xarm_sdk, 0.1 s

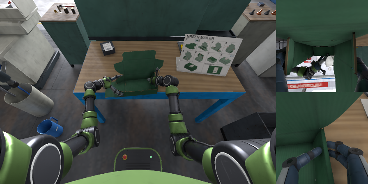R 673 -128 884, 70 -1 -71, 3 -100 4, 10, tips 0 -9 137, 12 18 143, -12 18 143. L 620 124 867, 5 -92 -38, 99 1 11, 126, tips 0 85 139, 12 -82 142, -12 -81 143. Base. Head 0 58. Camera 101 0 1597, 53 0 -85, 0 -100 0
right.set_servo_cartesian([672.7, -127.8, 884.1, 177.1, -44.6, 3.7])
right.set_gripper_position(66)
right.move_thumb(0.0, -9.0, 137.2)
right.move_index(11.5, 17.7, 142.6)
right.move_middle(-11.5, 18.1, 142.5)
left.set_servo_cartesian([620.0, 124.0, 867.4, 163.4, 66.6, 75.3])
left.set_gripper_position(850)
left.move_thumb(0.0, 85.0, 139.2)
left.move_index(11.5, -81.6, 141.8)
left.move_middle(-11.5, -81.1, 142.6)
base.move(0.0, 0.0, 0.0)
head.move(0.0, 58.0)

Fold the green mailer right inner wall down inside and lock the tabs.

right.set_servo_cartesian([681.0, -128.4, 865.5, 177.2, -43.6, 4.1])
right.set_gripper_position(0)
right.move_thumb(0.0, -1.0, 136.2)
right.move_index(11.5, 1.7, 138.6)
right.move_middle(-11.5, 2.1, 138.5)
left.set_servo_cartesian([620.4, 123.1, 867.1, 163.6, 66.7, 75.4])
left.move_thumb(0.0, 83.7, 139.9)
left.move_index(11.5, -81.4, 141.4)
left.move_middle(-11.5, -80.1, 143.6)
base.move(0.2, 0.0, 0.0)
head.move(-0.1, 58.0)
